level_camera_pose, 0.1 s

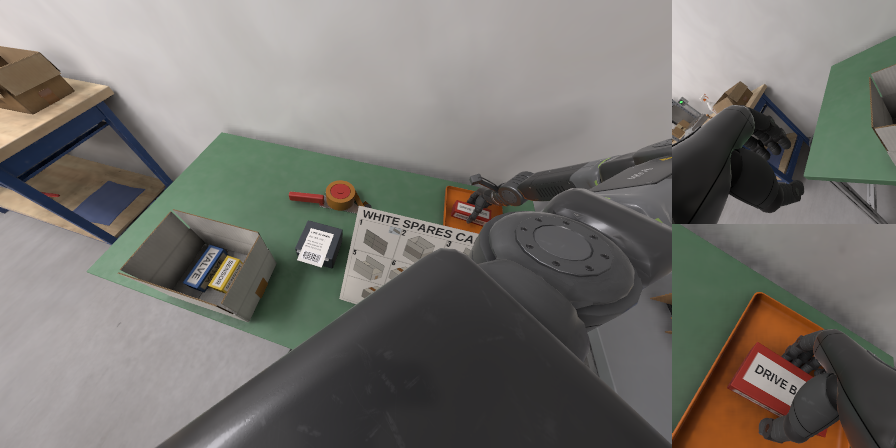R 480 651 476, -15 98 -12, 38 17 91, 68, tips 15 5 125, 21 88 125, 4 88 125, -12 89 122, -27 89 109. L -587 342 58, -8 94 33, 22 34 -91, 40, tips 15 -20 125, 21 -74 125, 4 -75 125, -12 -74 121, -27 -77 109. Base. Head -34 57. Camera 678, 0 84 55, 100 0 0
R620663369485598488538517591068t500500500i500500500m500500500r500500500l500500500 L353585264492594533522534409040t500500500i500500500m500500500r500500500l500500500 B500500500 E500500

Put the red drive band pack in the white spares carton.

R620663369485598488538517591066t500503500i500497500m500498500r500498500l500499500 Lr500501500
